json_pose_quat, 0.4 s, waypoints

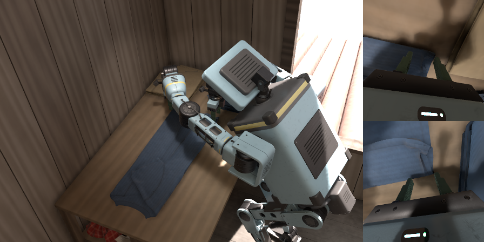R 430 -27 51, 1 0 -100, 21 -98 1, 55. L 671 22 51, 1 1 -100, 21 -98 -1, 55. Base. Camera -450 1218 1402, 50 -55 -67, -79 -61 -8
{"right": {"position": [0.430, -0.027, 0.051], "rotation": [0.003, 0.995, 0.104, 0.004], "gripper": 0.055}, "left": {"position": [0.671, 0.022, 0.051], "rotation": [0.005, -0.994, -0.108, -0.004], "gripper": 0.055}, "base": [0.000, 0.000, 0.000]}

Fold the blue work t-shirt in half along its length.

{"right": {"position": [0.428, -0.019, 0.022]}, "left": {"position": [0.671, 0.030, 0.023], "rotation": [0.004, -0.994, -0.108, -0.004]}}
